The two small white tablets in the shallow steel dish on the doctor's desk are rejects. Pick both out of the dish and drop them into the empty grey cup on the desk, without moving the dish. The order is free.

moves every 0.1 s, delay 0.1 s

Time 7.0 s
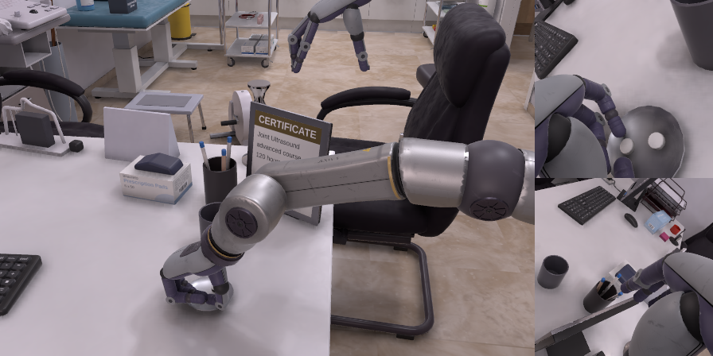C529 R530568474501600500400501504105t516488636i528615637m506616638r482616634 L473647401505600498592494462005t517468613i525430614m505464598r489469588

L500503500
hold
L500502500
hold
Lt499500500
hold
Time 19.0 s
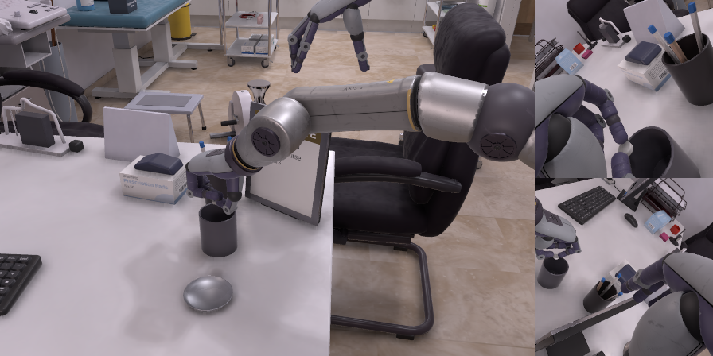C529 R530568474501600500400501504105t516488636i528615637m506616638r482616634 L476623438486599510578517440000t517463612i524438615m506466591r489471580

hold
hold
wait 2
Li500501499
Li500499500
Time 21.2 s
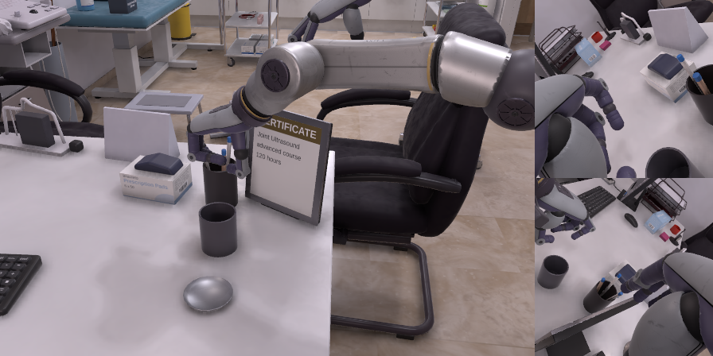C529 R530568474501600500400501504105t516488636i528615637m505616638r482616634 L481597436491600505589510456017t517476615i526421614m506463598r489469588

L506478497498494498500
L505484498499496498500
L503491499
hold
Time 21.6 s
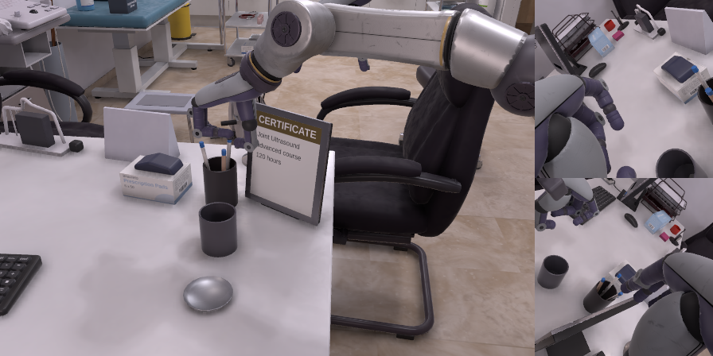C529 R530568474501600500400501504105t516488636i528615637m505616638r482616634 L483590435494600503592507462017t517476615i526421614m505463598r489469588

hold
L500500500
hold
hold
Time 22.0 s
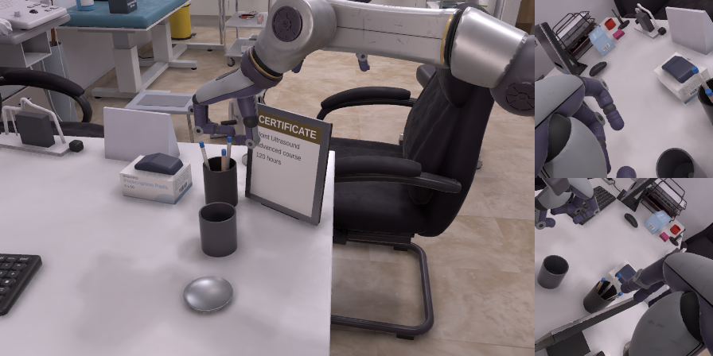C529 R530568474501600500400501504105t516488636i528615637m506616638r482616634 L483589435494600503592507462017t517476615i526421614m505463598r489469588

hold
hold
hold
hold
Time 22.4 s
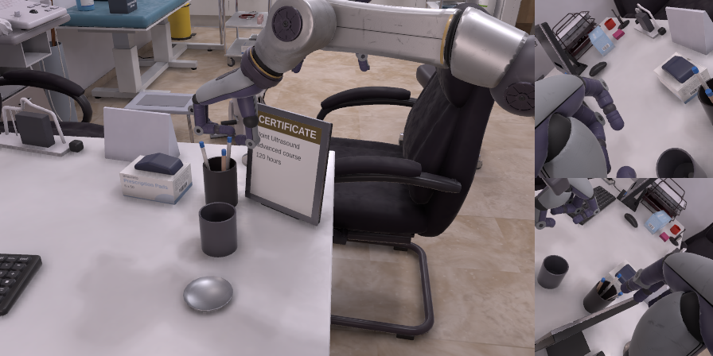C529 R530568474501600500400501504105t516488636i528615637m506616638r482616634 L483590435494600503592507462017t517476615i526421614m505463598r489469588

done
